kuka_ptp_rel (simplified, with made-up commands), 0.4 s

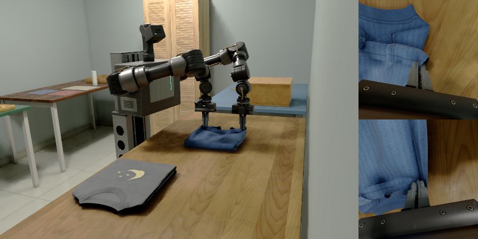R joints 107 -24 -102 99 -73 14 -70, 333 119 59, 2 -7 -100, -98 -21 0, 3. L joints 110 20 -121 100 -59 14 91, 537 161 59, 1 -6 -100, 98 21 0, 3. Torso joints 621. Base. Camera 1150 -1288 527, -56 79 -26, 82 57 -4

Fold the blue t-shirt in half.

R: PTP_REL {A1 -7.38, A2 0.06, A3 5.29, A4 -3.08, A5 -7.31, A6 -5.78, A7 -2.95}
R: GRIP(0.0)
L: PTP_REL {A1 -0.08, A2 -0.11, A3 -1.45, A4 0.13, A5 -1.22, A6 -0.31, A7 -0.55}
L: GRIP(0.0)
